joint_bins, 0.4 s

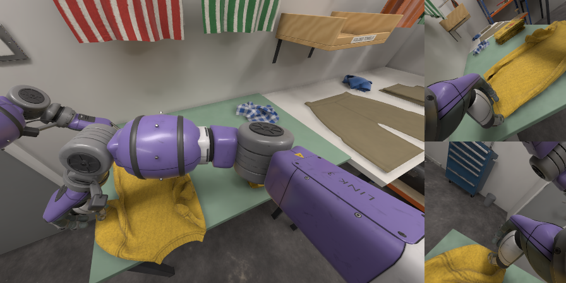R joints 106 -14 -87 86 83 -60 -15, 300 289 857, 0 -1 -100, -36 93 0, 21, tips 16 31 123, 21 66 125, 4 68 125, -12 70 121. L joints 105 65 -77 69 119 -69 -69, 552 377 848, 0 0 -100, -44 90 0, 30, tips 15 -25 124, 21 -70 126, 4 -70 125, -12 -70 122. Torso joints 349. Base. Head 0 45. Camera 190 0 1231, 71 0 -71, 0 -100 0

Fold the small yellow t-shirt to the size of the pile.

115 124 119 115 122 136 115 79 128 128 128 128 128 128 128 128 128 128 128 128 115 124 129 121 130 135 117 81 128 128 128 128 128 128 128 128 128 128 128 128 128 128 128 128 128 128
